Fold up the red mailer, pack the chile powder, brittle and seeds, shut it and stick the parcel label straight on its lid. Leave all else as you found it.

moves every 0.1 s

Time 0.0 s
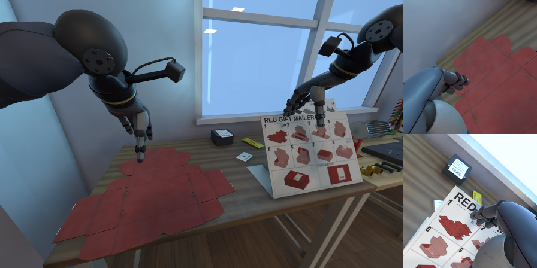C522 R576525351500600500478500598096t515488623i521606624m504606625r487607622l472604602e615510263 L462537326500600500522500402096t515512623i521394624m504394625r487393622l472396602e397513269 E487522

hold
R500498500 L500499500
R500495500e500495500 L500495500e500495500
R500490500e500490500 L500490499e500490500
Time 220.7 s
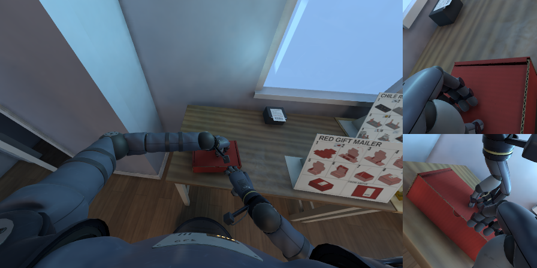C552 R530647300492595530475469592070t515505625i521589626m504589625r487589621l472591609e596615205 L524652339500600501424501435020t515471624i521436625m504436625r487435622l472433609e426591311 E505552

R509488525m500488500l500488500 L499487500m500498500
R522483532502502500500t500510500i500490500m500488500r500488500l500489500 L495475503499501500500m500499500
R534480533504505500500t500509500i500488500m500489500r500490500l500491500 L490466505499503500500
R541480526508508500500t500509500i500493500m500495500r500495500l500495500 L481461508499506501500
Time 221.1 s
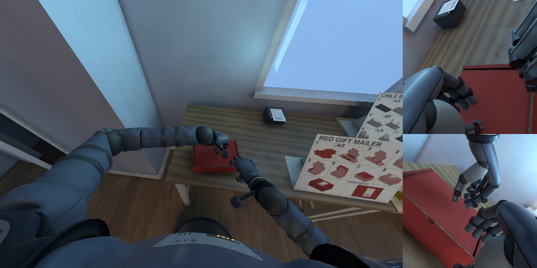C552 R536642311493595532476468592047t515515625i521578626m504576626r487576621l472577609e601615215 L523644339500600500423500436022t515471624i521434625m504434625r487435622l473432609e423586313 E505552

R543483519511510500500t500508500i500494500m500495500r500496500l500496500 L473461511498508502500
R541486518512511499500t500504500i500497500e504493486 L468462513498509502500e472465504
R539488523512512498500t500503499i500496499e496501492 L466463514498509501500
R538488531512513499500i500498500e489508500 L466464515497509502500
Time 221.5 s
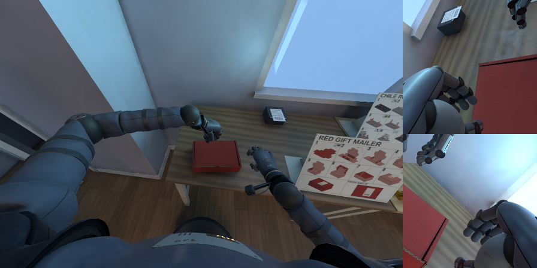C552 R557634323500588548491452587031t515523625i521570626m504569626r487570621l472572609e604612211 L509626345498600498415497447022t515471624i521434625m504434625r487435622l473432609e411572315 E505552

R538489538512513499500t500501500 L467464515497509502500
R539488542512512499500 L469466513497509502500
R540488542512512499500 L472470511498508501500
R540488541512512499500 L478476509498506501500
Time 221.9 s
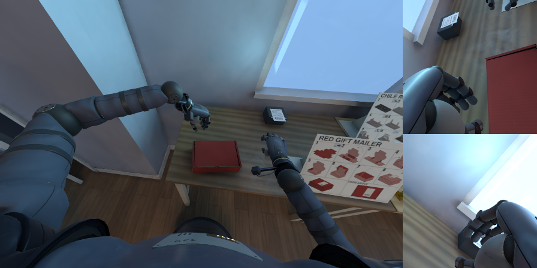C552 R574629340511578562506437578030t515524625i521569626m504569626r487570621l473572609e597618217 L496612350495600495409493459022t515471624i521434625m504434625r487435622l473432609e402563313 E505552

R539489541512512499500 L484483507498504501500
R539489542513512499500 L493492504499502501500
R539489543512512499500e470516536 L498498502
R539491543511511499500e474511541 L500500500
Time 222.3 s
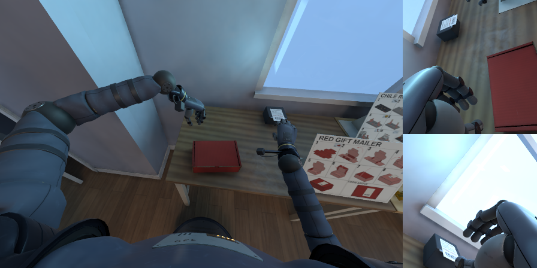C552 R592623358524566572518425563030t515524625i521569626m504569626r487570621l473572609e586625230 L491607352494600494408492462022t515471624i521434625m504434625r487435622l473432609e401561312 E505552

R539493544509510499500
R538498545506507499500
R536501546504504499500
R534503543
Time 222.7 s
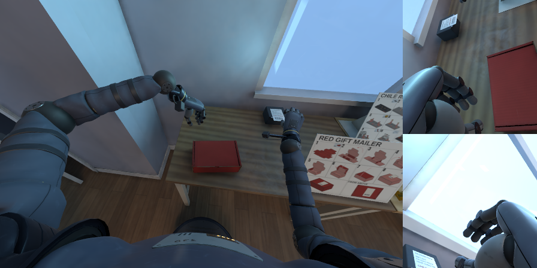C552 R609622378532558575523419554030t515524625i521569626m504569626r487570621l472572609e579625250 L491607352493600494408492462022t515471624i521434625m504434625r487435622l473432609e401561312 E505552

R530504538
R524504530
R517502521
R508501511
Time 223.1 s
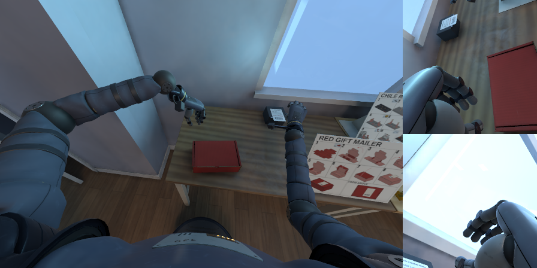C552 R620624391532558575523418553030t515524625i521569626m504569626r487570621l472572609e579620265 L491607352493600494408491462022t515471624i521434625m504434625r487435622l473432609e401561312 E505552

hold
hold
hold
hold
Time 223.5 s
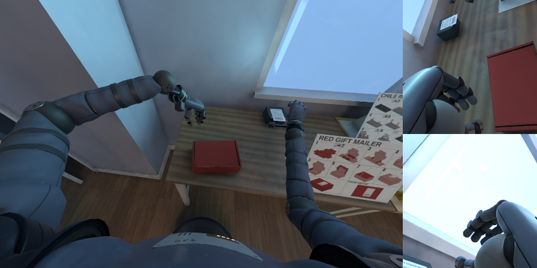C552 R620624392532558575523418553030t515524625i521569626m504569626r487570621l472572609e578620266 L491607352493600494408492462022t515471624i521434625m504434625r487435622l473432609e401561312 E505552

R500504500e500504500 L500504500e500503500
R500510500e500511500 L500511500e500510500
R500518500e499518501 L500518500e500518500
R500524500e496521502 L500524500e500522500
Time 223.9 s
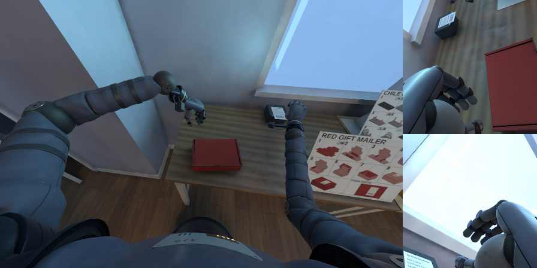C552 R620624392532558575523418553030t515524625i521569626m504569626r487570621l472572609e578618266 L491608352493600494408492462022t515471624i521434625m504434625r487435622l473432609e401559312 E505552

R500526500e494522502 L500525500e500523499
R500523500e496521502 L500524500e500522500
R500520500e499520501 L500521500e500521500
R500519500e500520501 L500519500e500520500
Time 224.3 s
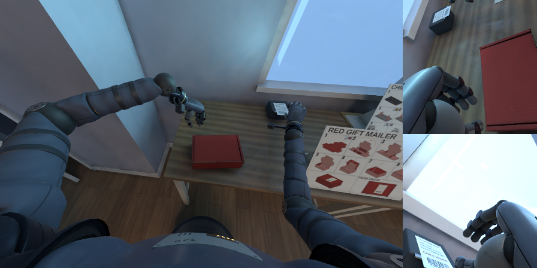C552 R621626392532558575523418553030t515524625i521569626m504569626r487570621l472572609e576619267 L491609352494600494408492462022t515471624i521434625m504434625r487435622l473432609e401560312 E505552

R500519500e501520500 L500518500e500520500
R500519500e501520500 L500519500e500520500
R500520500e500520500 L500520499e499520500
R500520500e501520500 L500520499e499520500
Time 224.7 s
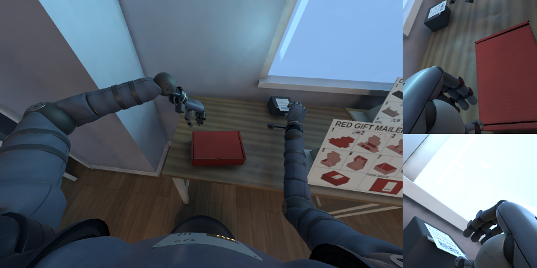C552 R620625392532558575523418553030t515524625i521569626m504569626r487570621l472572609e576619267 L491609352493600494408492462022t515471624i521434625m504434625r487435622l473432609e401560312 E505552

R500517500e504520499 L500517500e500519500
R500511500e508517498 L500511500e500515500
Re506508498 L500504500
hold
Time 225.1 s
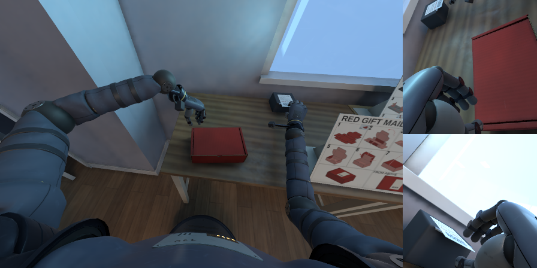C552 R620623392533558575523418553030t515524625i521569626m504569626r487570621l472572609e578620266 L491607352493600494408492462022t515471624i521434625m504434625r487435622l473432609e401560312 E505552

hold
hold
hold
R506502508501501500500
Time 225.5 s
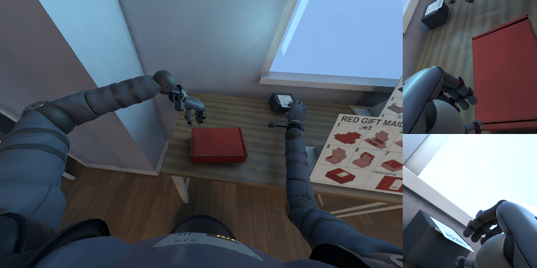C552 R621624392533558575523418553030t515524625i521569626m504569626r487570621l473572609e578619266 L491607352493600494408492462022t515471624i521434625m504434625r487435622l473432609e401560312 E505552

R510504517
R509504521
R508503519
R507501515
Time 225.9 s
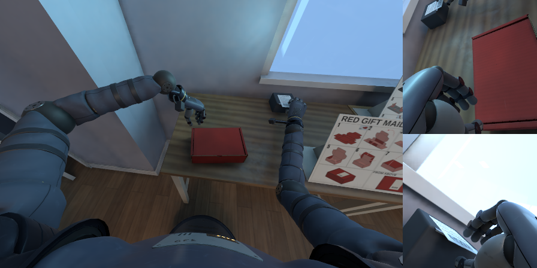C552 R625625401533557575523418552030t515524625i521569626m504569626r487570621l472572609e572614278 L491607352493600494408492462022t515471624i521434625m504434625r487435622l473432609e401560312 E505552

R505500510
R503500505
hold
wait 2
Rt500506500i500493500m500495500r500496500l500495500
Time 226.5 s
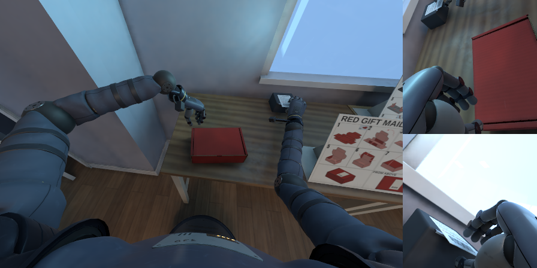C552 R626625403533557575523418552030t515524625i521569626m504569626r487570621l472572609e571611283 L491607352493600494408492462022t515471624i521434625m504434625r487435622l473432609e401560312 E505552

hold
Rt500506500i500493500m500494500r500496500l500495500
Rt500505500i500493500m500494500r500496500l500494500
Rt500505500i500493500m500494500r500496500l500494500
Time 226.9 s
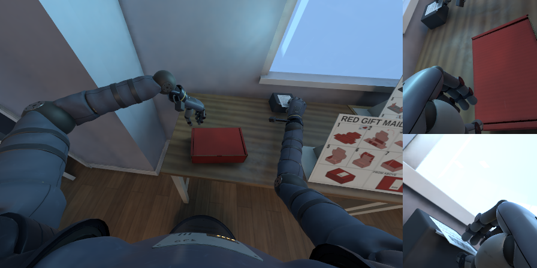C552 R626625403533557575523418552016t516531625i521561626m504563626r487565621l472566609e571611283 L491607352493600494408492462022t515471624i521434625m504434625r487435622l473432609e401560312 E505552

Rt499505500i500493500m500494500r500496500l500494500
Rt499505499i500492499m500494499r500496500l500494500
Rt500505499m500494499r500496500l500494500
Rt500501500i500498499m500495500r500496500l500494500
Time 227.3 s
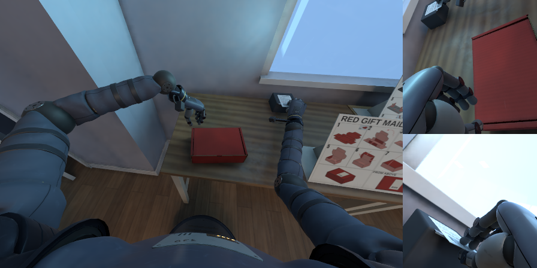C552 R626625403533557575523418552004t515536624i521554626m504555625r487560621l472558610e571611283 L491607352493600494408492462022t515471624i521434625m504434625r487435622l473432609e401560312 E505552

Rm500495500r500496500l500495500
Rt500505498i500495498m500500499r500490500l500494500
Rt501514495i500491497m500499498r500490500
Rt502521492i499488496m500496497
